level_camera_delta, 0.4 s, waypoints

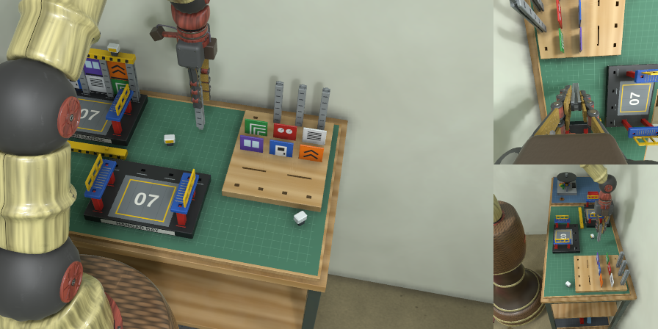R -106 928 989, 1 100 0, -21 0 -98, 17. Base. Camera 1094, 0 76 65, 100 -1 0

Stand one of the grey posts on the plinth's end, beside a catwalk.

R358502431500499501491 B500500500
